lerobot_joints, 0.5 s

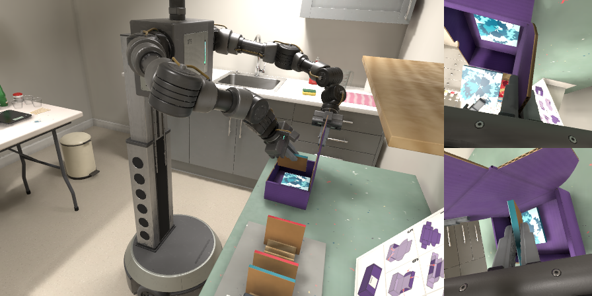R joints 87 50 -107 113 -27 -20 -28, 587 -189 1045, 53 48 -70, -3 -81 -59, 9. L joints 83 9 -98 48 -48 35 47, 667 -1 1029, -3 -71 -71, 100 -4 0, 3. Torso joints 851. Base. Camera 651 -1079 1491, -30 84 -45, 93 36 5
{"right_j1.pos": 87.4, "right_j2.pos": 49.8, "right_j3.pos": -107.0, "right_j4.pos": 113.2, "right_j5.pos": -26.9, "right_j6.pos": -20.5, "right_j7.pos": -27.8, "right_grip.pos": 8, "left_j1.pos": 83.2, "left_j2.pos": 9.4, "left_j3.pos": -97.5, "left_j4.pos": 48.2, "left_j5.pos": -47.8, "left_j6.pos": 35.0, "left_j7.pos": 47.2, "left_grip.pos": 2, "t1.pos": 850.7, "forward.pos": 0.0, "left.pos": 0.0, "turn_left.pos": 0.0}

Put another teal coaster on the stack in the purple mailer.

{"right_j1.pos": 79.9, "right_j2.pos": 42.8, "right_j3.pos": -107.9, "right_j4.pos": 106.5, "right_j5.pos": -17.6, "right_j6.pos": -22.5, "right_j7.pos": -31.4, "right_grip.pos": 0, "left_j1.pos": 82.9, "left_j2.pos": 9.4, "left_j3.pos": -97.6, "left_j4.pos": 48.0, "left_j5.pos": -47.6, "left_j6.pos": 35.2, "left_j7.pos": 47.0, "left_grip.pos": 0, "t1.pos": 854.0, "forward.pos": -0.1, "left.pos": 0.0, "turn_left.pos": 0.0}
